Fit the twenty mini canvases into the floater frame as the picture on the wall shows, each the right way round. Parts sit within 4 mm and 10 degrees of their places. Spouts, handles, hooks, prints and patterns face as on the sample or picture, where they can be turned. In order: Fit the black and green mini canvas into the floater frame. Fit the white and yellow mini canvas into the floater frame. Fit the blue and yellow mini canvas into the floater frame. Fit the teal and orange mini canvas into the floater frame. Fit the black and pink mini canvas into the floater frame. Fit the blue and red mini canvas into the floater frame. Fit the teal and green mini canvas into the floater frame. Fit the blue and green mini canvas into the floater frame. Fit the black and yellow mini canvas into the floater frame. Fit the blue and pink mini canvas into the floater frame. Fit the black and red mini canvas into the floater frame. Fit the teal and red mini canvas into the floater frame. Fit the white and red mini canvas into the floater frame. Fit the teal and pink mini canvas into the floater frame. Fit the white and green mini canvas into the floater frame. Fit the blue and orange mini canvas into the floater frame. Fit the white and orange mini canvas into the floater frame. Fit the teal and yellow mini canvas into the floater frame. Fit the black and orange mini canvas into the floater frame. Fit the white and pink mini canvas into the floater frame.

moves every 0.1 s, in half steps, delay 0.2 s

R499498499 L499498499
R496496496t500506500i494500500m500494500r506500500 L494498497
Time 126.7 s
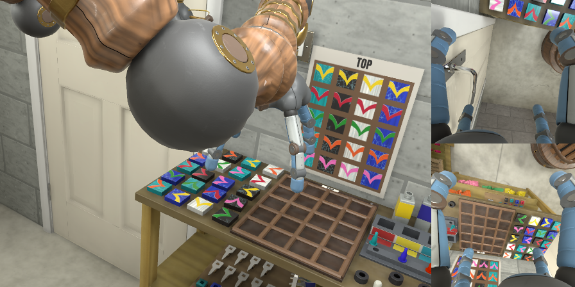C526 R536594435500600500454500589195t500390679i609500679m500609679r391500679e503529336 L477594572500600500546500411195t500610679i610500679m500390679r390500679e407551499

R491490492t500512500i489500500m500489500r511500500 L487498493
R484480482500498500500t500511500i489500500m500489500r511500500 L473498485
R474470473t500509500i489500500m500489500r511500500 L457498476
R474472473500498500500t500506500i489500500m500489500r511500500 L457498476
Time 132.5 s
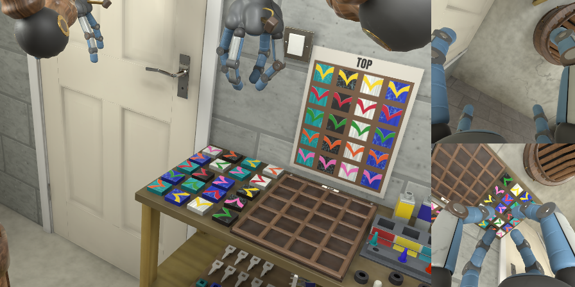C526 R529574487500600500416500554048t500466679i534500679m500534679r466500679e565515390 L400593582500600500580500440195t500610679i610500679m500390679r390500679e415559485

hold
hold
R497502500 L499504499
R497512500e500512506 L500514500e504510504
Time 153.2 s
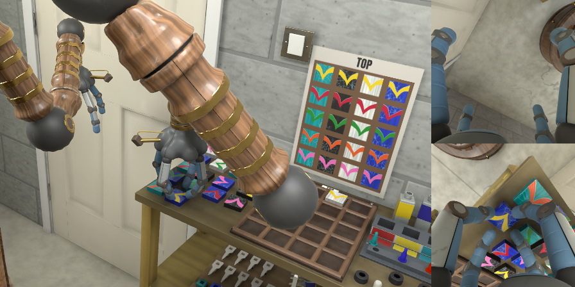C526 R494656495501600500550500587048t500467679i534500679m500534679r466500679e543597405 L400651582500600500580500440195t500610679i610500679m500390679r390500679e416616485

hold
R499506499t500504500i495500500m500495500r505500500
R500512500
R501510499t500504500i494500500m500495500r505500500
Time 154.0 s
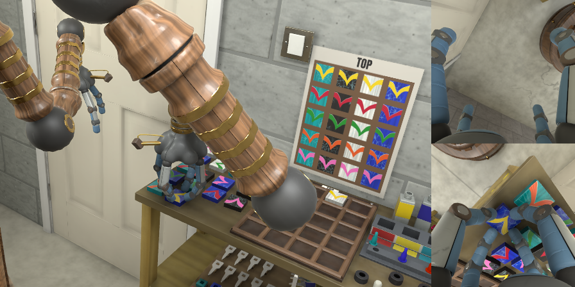C526 R494657495500600500550500587037t500472679i529500680m500529680r471500679e543598404 L400651582500600500580500440195t500610679i610500679m500390679r390500679e416616485

R497502497t500505498i491500496m500492497r508500497
R497496497t500504499i490500496m500491497r510500497
R500488497t500505498i488500495m500490495r511500495
R507474498500498500500i487500495m500489495r512500495
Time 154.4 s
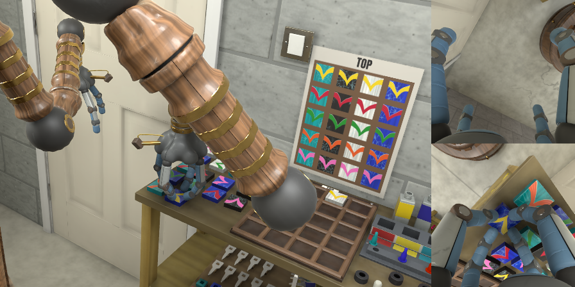C526 R494657495500600500550500587032t500474677i527500678m500526678r473500678e543598404 L400651582500600500580500440195t500610679i610500679m500390679r390500679e416616485

R520462499500492500500t500507497i486500494m500488494r513501494
R542460501500484500500i485501493m500487493r514501493
R565464501501476499500t500508496e548452493
R591468503501466499500i484501492m500486493r515501493
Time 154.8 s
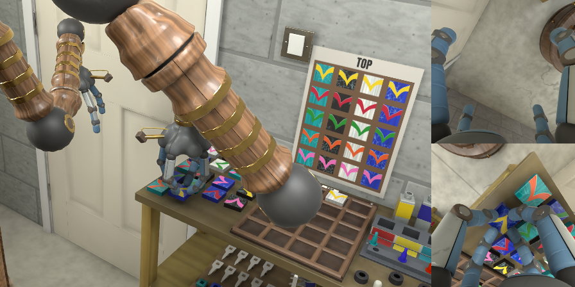C526 R499650495501600500544500590032t500474678i527499679m500526678r473499679e547594404 L400651582500600500580500440195t500610679i610500679m500390679r390500679e416616485

R609474504500460497500t500509495i483501491m500485492r517501492
R616484505500458497500t500510495i481501490m500483491r518501491
R618494506501456496500t500511494r519501490
R618498506501456496500m500482490
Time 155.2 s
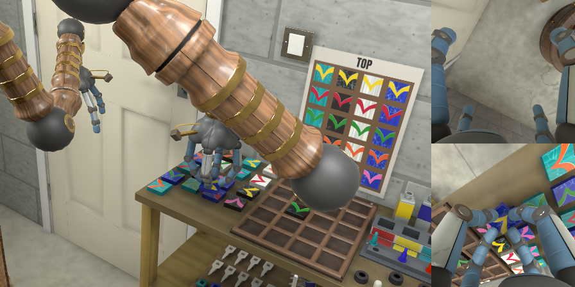C526 R525645497502600501513499599031t500474678i527499679m500526678r473499679e559580399 L400651582500600500580500440195t500610679i610500679m500390679r390500679e416616485

R616498505501458496500e539438482
R616498505500458494500
R618498503500456494500
R616496505500456494500i480500489
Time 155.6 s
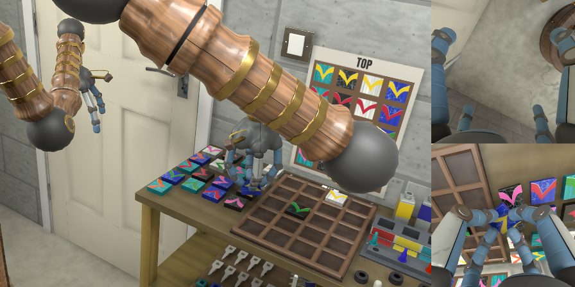C526 R548645498504600502484499599031t500474678i527500679m500526678r473499679e567567394 L400651582500600500580500440195t500610679i610500679m500390679r390500679e416616485

R616496505500456494500
R615498506500458494500
R615498506500458494500e516460509
R616496505500456494500e516460515
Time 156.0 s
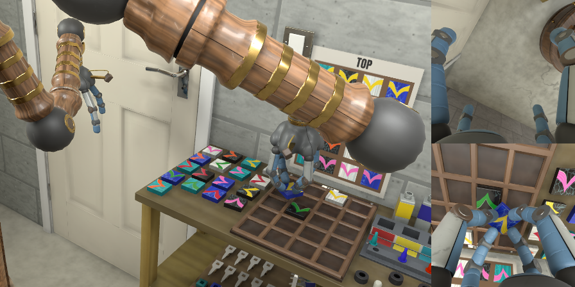C526 R577645499507600504449500586031t500474678i527499679m500526678r473499679e572558393 L400651582500600500580500440195t500610679i610500679m500390679r390500679e416616485

R616496505498456493500e512466519
R613502505498456493500e507478528
R611508505498458493500e502484532
R592518504500466494500e498498534
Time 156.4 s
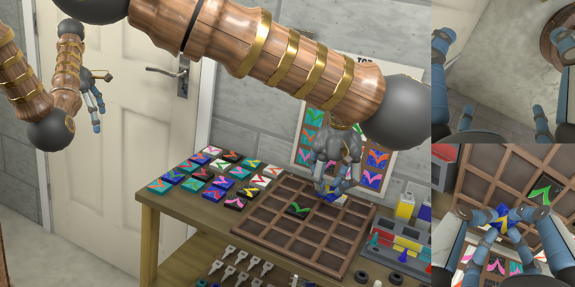C526 R600645500508600505426503568031t500474678i527499679m500526678r473499679e575550397 L400651582500600500580500440195t500610679i610500679m500390679r390500679e416616485

R568524503500474494500e495506531
R537524502500484494500
R516518501501492496500
R503508500
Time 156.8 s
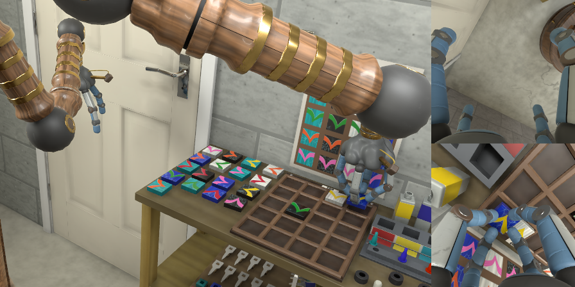C526 R617650500510599506414505551031t500474678i527499679m500525678r473499679e574550402 L400651582500600500580500440195t500610679i610500679m500390679r390500679e415616485

Rt500507496i486501493m500487494r514501493
hold
hold
Ri485500493
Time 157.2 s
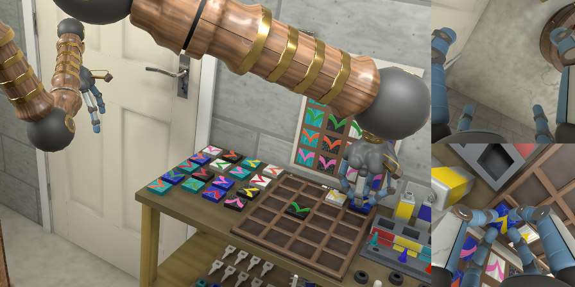C526 R618652500510599506414506550032t500474678i527500679m500525678r473499679e574551402 L400651582500600500580500440195t500610679i610500679m500390679r390500679e415616485

hold
R494498500
hold
hold
hold
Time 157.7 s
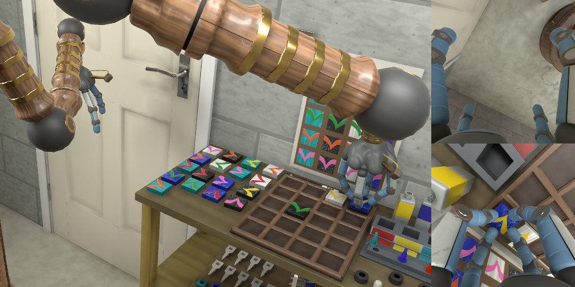C526 R617652501510599506414506550032t500474678i527499679m500525678r473499679e574551402 L400651582500600500580500440195t500610679i610500679m500390679r390500679e416616485

R496502499
R494506500
R494508500
R497506500
hold
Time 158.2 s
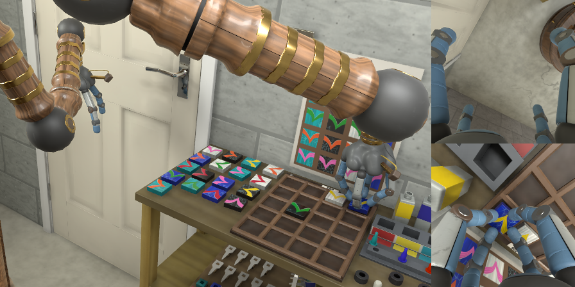C526 R617653501510599506414506550032t500474678i527499679m500525678r473499679e574552403 L400651582500600500580500440195t500610679i610500679m500390679r390500679e416616485

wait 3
R497500500t500506497i487501494m500489494r513501494
R497504500t500501499i495501497m500497497r505501497
R497502500t500494501i504501500m500505500r497501500
R496496499499498499500t500492501i507501500m501509501r494501500
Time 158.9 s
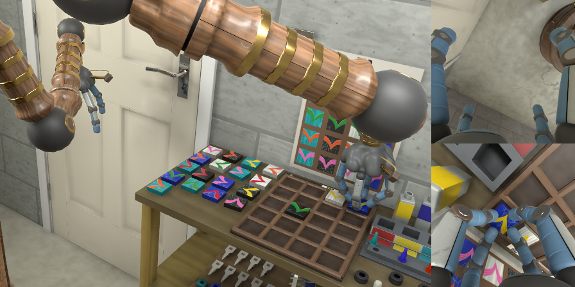C526 R617654501510599506414506550032t500474678i527499679m499525678r473499679e574552403 L400651582500600500580500440195t500610679i610500679m500390679r390500679e416616485

R489484500499496499500i508501501m501510502r493501500
R477472501500494500500m500505501r495500500
R455466499497486500500i502500500
R431468498497478500500e508480488
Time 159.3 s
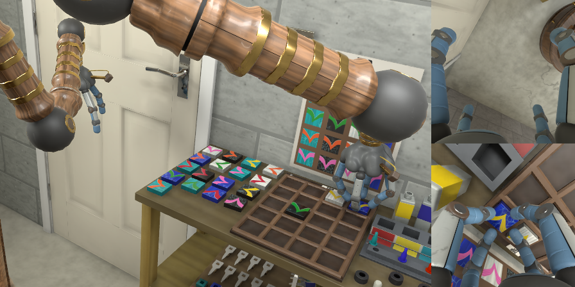C526 R616653501510599506413506548047t500467679i533500679m500533679r467500678e574551402 L400651582500600500580500440195t500610679i610500679m500390679r390500679e416616485

R405478502496468502500e507480490
R387486504494462500500
R378494504494460500500
R380496502494462503500
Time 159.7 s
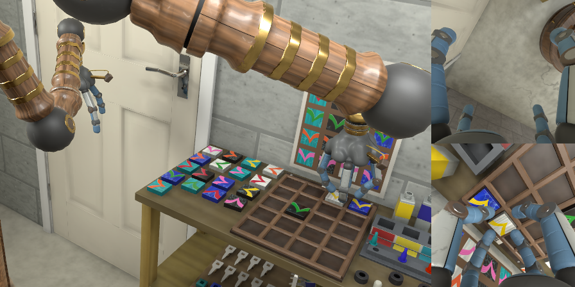C526 R599647501509599506405507530048t500466679i534500679m500534679r466500678e576547398 L400651582500600500580500440195t500610679i610500679m500390679r390500679e415616485

R380500502494460503500e499498518
R378500504494460503500e499496524
R377498503494460503500e498498531
R377498503494460503500e497500535
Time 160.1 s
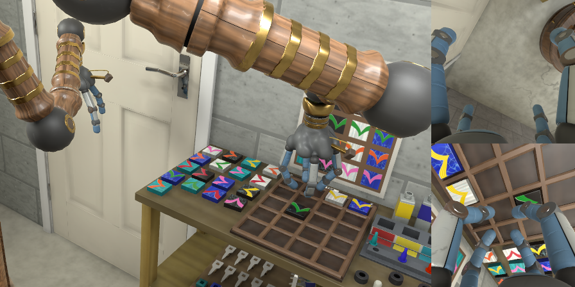C526 R573647502508600504400508500048t500466679i534500679m500534679r466500678e576547400 L400651582500600500580500440195t500610679i610500679m500390679r390500679e416616485

R380498502496460502500e494502541
R380498502496460502500e492504547
R380500502496460504500e490504551
R378500504496462504500
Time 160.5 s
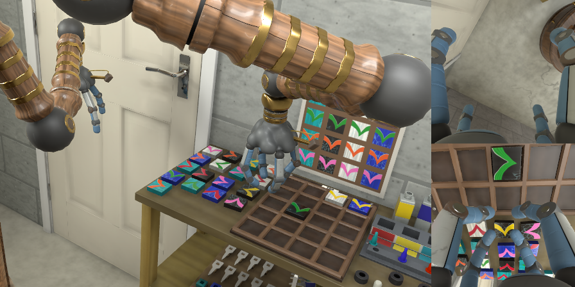C526 R543647503506600503406507466048t500466679i534500679m500534679r466500678e575546408 L400651582500600500580500440195t500610679i610500679m500390679r390500679e415616485

R378498504497462503500
R380498502497460503500
R380498502497460503500
R380500502497460503500
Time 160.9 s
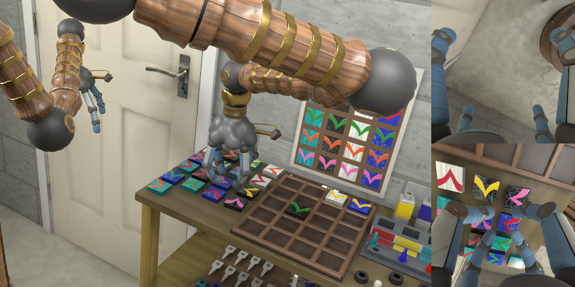C526 R520647504503600502418504443048t500466679i534500679m500534679r466500678e572548420 L400651582500600500580500440195t500610679i610500679m500390679r390500679e415616485

R380510502497460503500
R384520501497462503500e460516581
R401528500497468503500
R428532501500476503500
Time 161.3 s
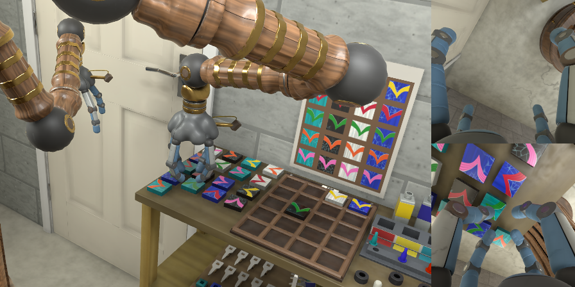C526 R494649505502600500439501421048t500466679i534500679m500534679r466500678e564551438 L400651582500600500580500440195t500610679i610500679m500390679r390500679e416616485

R456528500500486503500
R480518498501494501500
R494508497
hold
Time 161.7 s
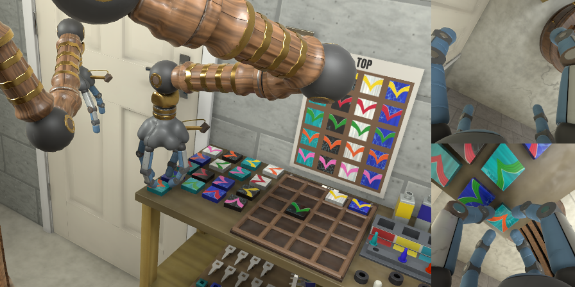C526 R480655506500600500452500412048t500466679i534500679m500534679r466500678e559555445 L400651582500600500580500440195t500610679i610500679m500390679r390500679e416616485

R499498499500500500500
R499498499
Rt500502500i498500500m500497500r502500500
R501506499t500504500i495500500m500495500r507500500
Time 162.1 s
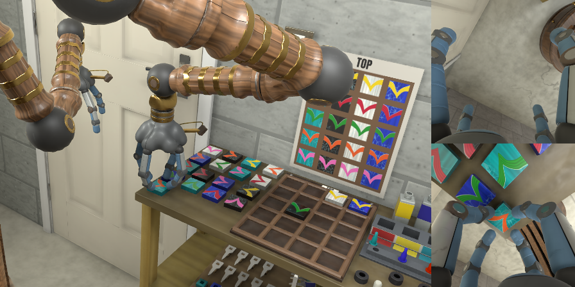C526 R480656505500600500453500412048t500466679i534500679m500534679r466500678e559555445 L400651582500600500580500440195t500610679i610500679m500390679r390500679e416616485

R501512499t500504500r504500500
R500508497t500504500i495500500m500495500r504500500
R500502497t500504500i495500500m500495500r504500500
Rt500504500m501500500
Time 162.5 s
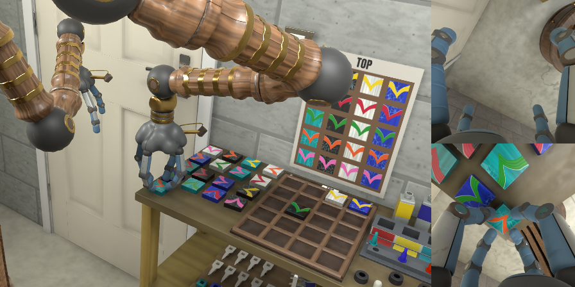C526 R480657505500600500453500412040t500470679i530500679m500529679r470500679e559556445 L400651582500600500580500440195t500610679i610500679m500390679r390500679e416616485

Rt500503498i493500497m500493497r506500497
Rt500506497i489500495m500489495r509500496
R499502499i489500495m500489496r510500496
R499496499t500506498i489500495m500489496r511500496
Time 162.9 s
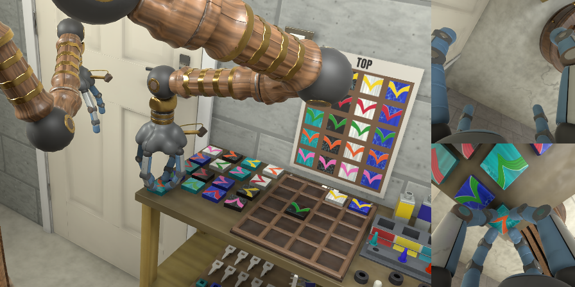C526 R480657505500600500453500412032t500474677i527500679m500526678r473500678e559556445 L400651582500600500580500440195t500610679i610500679m500390679r390500679e416616485

R500488500i487500495m500488495r512500495
R506474497500504500500t500508497i486501494m500487494r513501494
R515464492500512500500t500508496i485501493m500487493r514501493
R535460486500524500500i486501493r513501493
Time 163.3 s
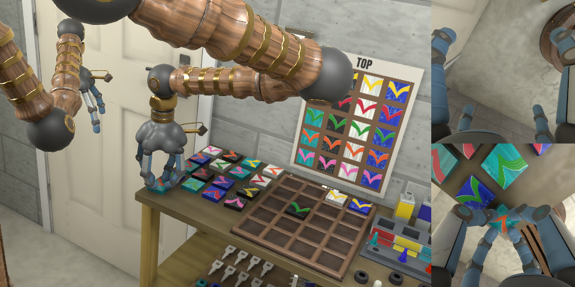C526 R481653505500600500451500413031t500474678i527499679m500525679r473499679e560555444 L400651582500600500580500440195t500610679i610500679m500390679r390500679e416616485

R555464480500536500500t500507497i488501494m500489494r512501494
R577472473500550500500
R594482470500560500500t500508496i486500493m500487493r513500493
R598492469500564500500i485500493m500486493r514500493
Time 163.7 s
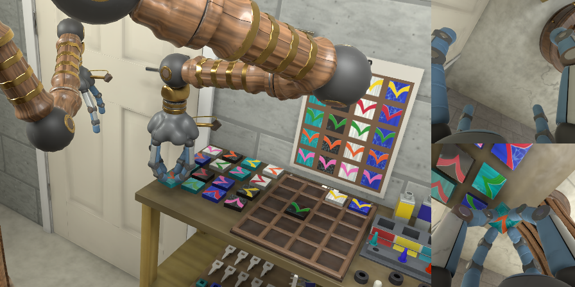C526 R492647501500600500430500429031t500474678i527500679m500525679r473500679e566552432 L400651582500600500580500440195t500610679i610500679m500390679r390500679e416616485

R598496469500564500500
R598498469500564500500e518504410
R598500469499564499500e514502415
R597500467499564499500e507506419
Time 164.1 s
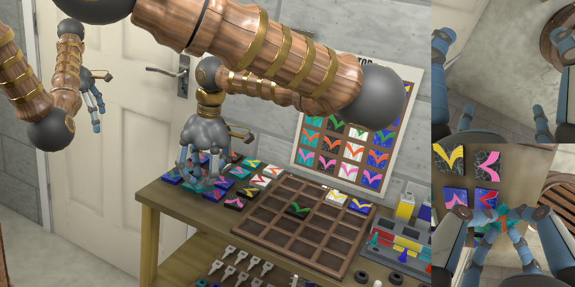C526 R514646494500600501405500470031t500474678i527500679m500525679r473500679e572554410 L400651582500600500580500440195t500610679i610500679m500390679r390500679e416616485

R597500467499564499500
R598502469499564499500
R594506470500564500500
R576516475501552499500
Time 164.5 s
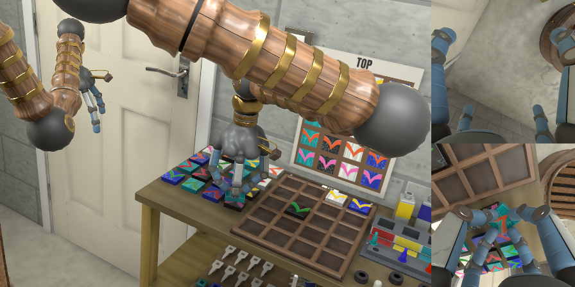C526 R539646486499600500403499525031t500474678i527500679m500525679r473500679e573556392 L400651582500600500580500440195t500610679i610500679m500390679r390500679e415616485

R557526480500538497500
R535524489500524497500
R514518497499510499500t500507497i488501494m500489495r512501495
R501508499499504499500t500506497i489501495m500490495r510501495
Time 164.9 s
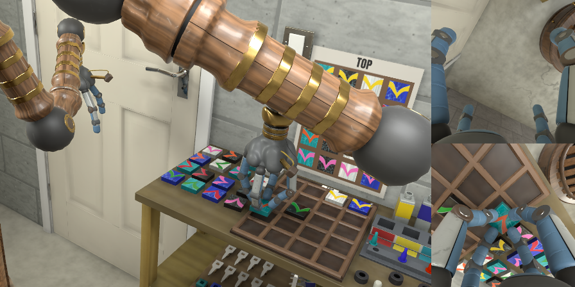C526 R550651483500600500413500549031t500474678i527499679m500525679r473499679e570560383 L400651582500600500580500440195t500610679i610500679m500390679r390500679e415616485

Rt500505497i490500495m500491495
Rm500491496r509500496
R499498499501498499500
Rt500506497i489500495m500490495r511500495
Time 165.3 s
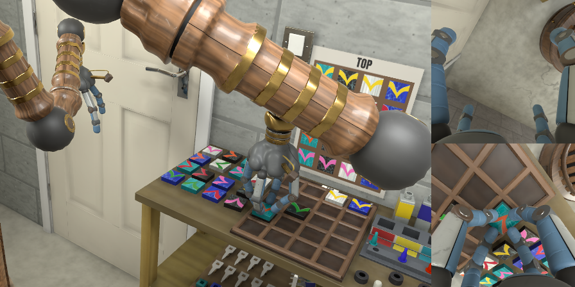C526 R551652483500600499414500550031t500474678i527500679m500525679r473500679e570561383 L400651582500600500580500440195t500610679i610500679m500390679r390500679e415616485

R497500500t500507497i487500494m500488494r512500494
R496502502
R496506502
R496508502
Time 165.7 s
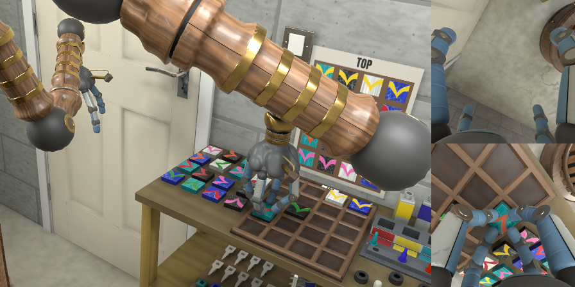C526 R551653483500600500413500550031t500474678i527499679m500525679r473499679e570561383 L400651582500600500580500440195t500610679i610500679m500390679r390500679e415616485

R497506500
hold
R499500499t500506497i488501495m500489495r511501495
hold
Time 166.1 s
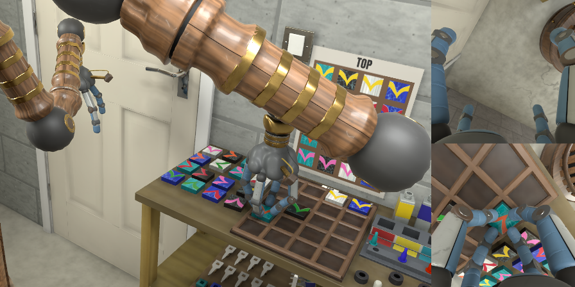C526 R550654483500600500413500550031t500474678i527499679m500525679r473499679e570562383 L400651582500600500580500440195t500610679i610500679m500390679r390500679e415616485

R497498500
Ri489501494m500490495
R497498500t500503498i493501496m500494496r507501496
R497500500t500497500i501501499m500502499r499501499
R497498500t500493501i506500500m500508500r494500500
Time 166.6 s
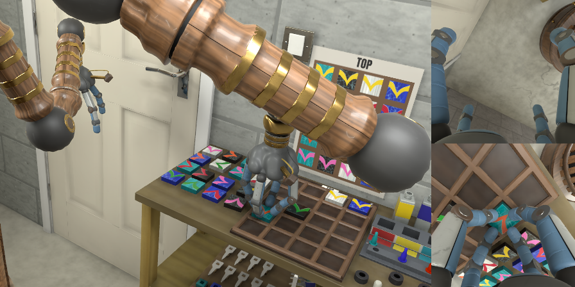C526 R550655483500600500413500550031t500474678i527500679m500525679r473500679e570562383 L400651582500600500580500440195t500610679i610500679m500390679r390500679e415616485

R497494500t500492501i507500500m500509501r493500501
R490484505500498500500r494500501
R478478512500496500500
R457478525500494500500m500501500r499500500e506494541
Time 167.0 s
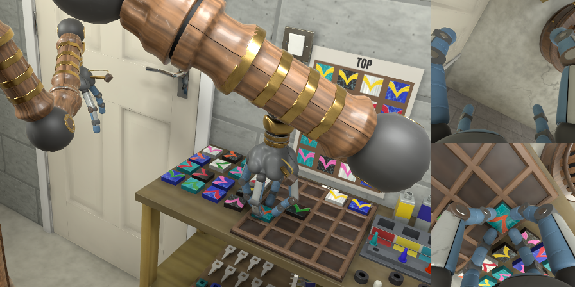C526 R550654483500600500413500550045t500467679i532500678m500532679r468500679e570561383 L400651582500600500580500440195t500610679i610500679m500390679r390500679e415616485

R439482539500490500500
R432502543500490500500
R439524539500490500500
R458528524
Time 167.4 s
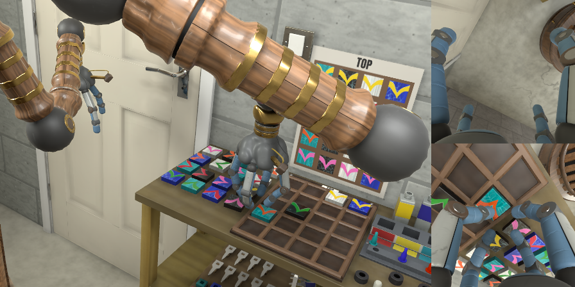C526 R540650490500600500410500544048t500466679i534500679m500534679r466500679e570562393 L400651582500600500580500440195t500610679i610500679m500390679r390500679e416616485

R478518512500496500500
hold
hold
R499500499
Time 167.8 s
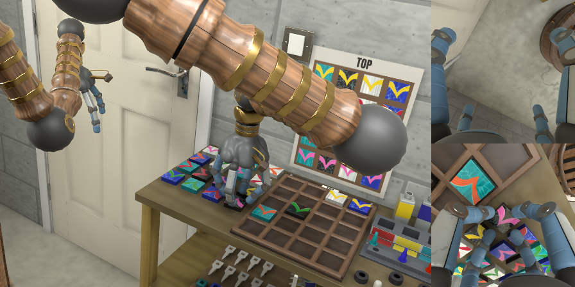C526 R533656495500600500409500540048t500466679i534500679m500534679r466500679e568565399 L400651582500600500580500440195t500610679i610500679m500390679r390500679e416616485

hold
hold
hold
R499498499
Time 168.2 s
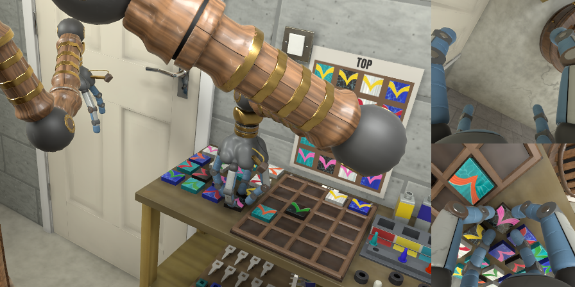C526 R533656495500600500409500540048t500466679i534500679m500534679r466500679e568565399 L400651582500600500580500440195t500610679i610500679m500390679r390500679e416616485

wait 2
R500506500t500505500i496500500m500495500r505500500
R500512500
R499508499t500505500i496500500m500495500r505500500
Rt500505500i495500500m500499500r505500500
Rr500501500
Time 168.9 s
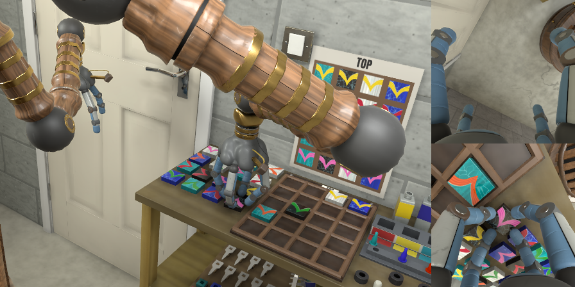C526 R533657495500600500409500540041t500470679i531500679m500530679r470500679e568566399 L400651582500600500580500440195t500610679i610500679m500390679r390500679e416616485

Rt500501500i498500500m500499499r502500499
Rt500504497i493500496m500491496r509500495
Rr510500496
R499494499t500505498i492500497m500490497r510500497
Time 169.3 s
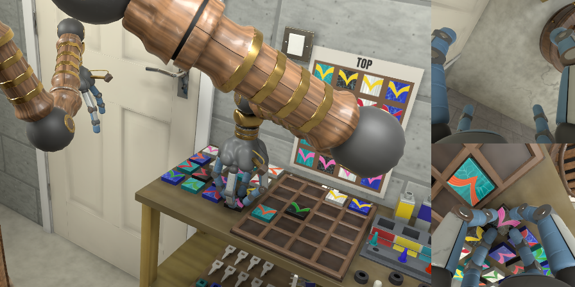C526 R533657495500600500409500540033t500475677i527499678m500528678r472499678e568566399 L400651582500600500580500440195t500610679i610500679m500390679r390500679e416616485

R499486499500502500500t500504499i492501497m500490497r510501497
R500474497500506500500t500505498i490501496m500490496r511501495
R500464494500512500500t500506497i489501495m500489494r512501494
R504460490500524500500i488501494m500488494r514501493
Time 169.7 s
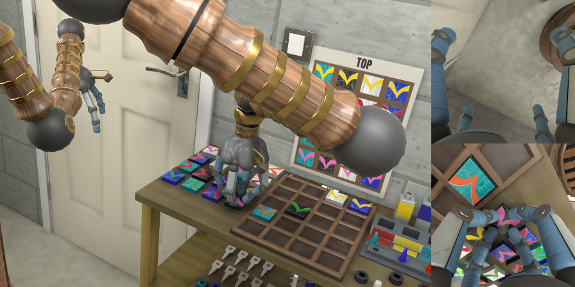C526 R534654494500600500410500543032t500476678i527499678m500527679r473499679e569565398 L400651582500600500580500440195t500610679i610500679m500390679r390500679e416616485

R508462486500538500500t500507497m500487494e501498482
R511472480500552500500t500508496i486501493m500485493r516501492e496510475
R515482475500562500500t500509495i484501492m500484492r517501491
R516492474500568500500t500510495i483501492m500483491r518501491
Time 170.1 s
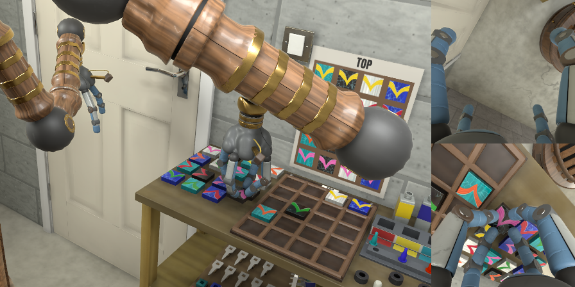C526 R536647491500600500429500570032t500476678i527499678m500527679r473499679e569565393 L400651582500600500580500440195t500610679i610500679m500390679r390500679e416616485

R516496474499568499500
R516498474499568499500
R516498474500568500500
R516498474500568500500e475534468
